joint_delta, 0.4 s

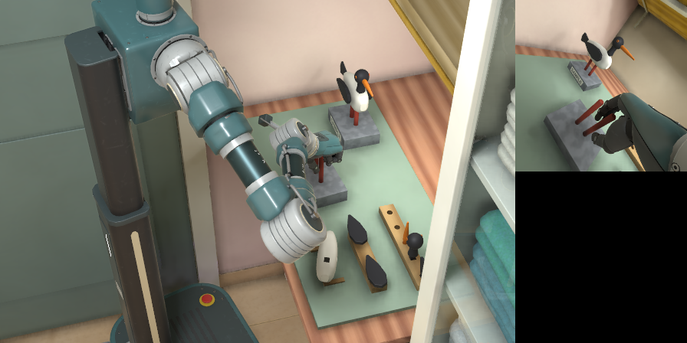R joints 12 64 -56 135 4 -56 63, 374 -131 911, 11 6 -99, 95 27 13, 20, tips 14 29 125, 24 65 125, 6 64 125, -10 41 62, -22 40 56. Torso joints 806. Base. Camera -392 -1345 2290, 31 64 -70, 88 -47 -3

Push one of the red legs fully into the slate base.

R539523499542544468500520t501489500i500511500m500511500r500500503l500500503 T499 B500500500
